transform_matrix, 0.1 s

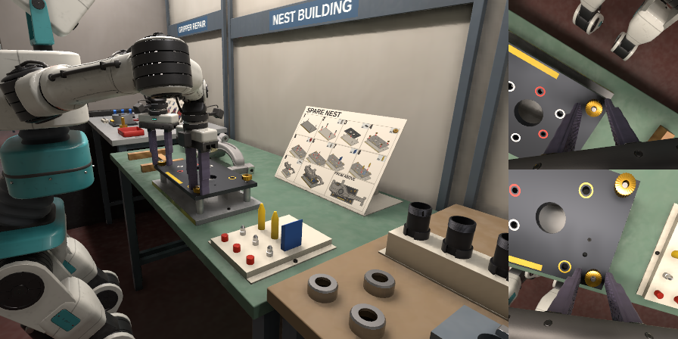R 381 -223 74, 0 0 -100, 22 -98 0, 44. L 362 86 75, 0 0 -100, -68 73 0, 44. Base. Camera 98 -1013 384, 48 83 -30, 87 -50 0
right matrix: 0.976 0.219 0.000 0.381 0.219 -0.976 0.000 -0.223 0.000 0.000 -1.000 0.074; gripper: 0.044
left matrix: -0.730 -0.683 0.000 0.362 -0.683 0.730 -0.002 0.086 0.001 -0.001 -1.000 0.075; gripper: 0.044
base: 0.000 0.000 0.000

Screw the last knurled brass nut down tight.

right matrix: 0.974 0.228 0.000 0.382 0.228 -0.974 0.000 -0.222 0.000 0.000 -1.000 0.080
left matrix: -0.730 -0.683 0.000 0.361 -0.683 0.730 -0.002 0.086 0.001 -0.001 -1.000 0.081
